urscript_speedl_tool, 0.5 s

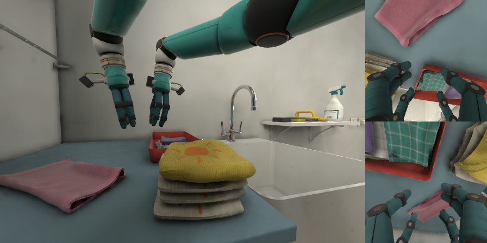R -91 16 398, -17 98 -6, 46 3 -89, 59, tips 0 -39 146, 12 38 146, -12 38 147. L -163 16 358, 16 98 11, -46 -3 89, 59, tips 0 39 145, 12 -38 146, -12 -37 146. Base. Head -3 3. Camera 156, 0 5 100, 100 0 0

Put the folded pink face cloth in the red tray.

speedl(in_tool([0.000, 0.000, 0.000, 0.00, 0.00, 0.00]), a=5) # right
rq_move(135) # right
set_thumb([0.000, 0.000, 0.000]) # right
set_index([0.000, 0.000, 0.000]) # right
set_middle([0.000, 0.000, 0.000]) # right
speedl(in_tool([0.000, 0.000, 0.000, 0.00, 0.00, 0.00]), a=5) # left
rq_move(135) # left
set_thumb([0.000, 0.000, 0.000]) # left
set_index([0.000, 0.000, 0.000]) # left
set_middle([0.000, 0.000, 0.000]) # left
set_base([0.012, -0.049, 0.156])
set_head([0.00, 0.00])
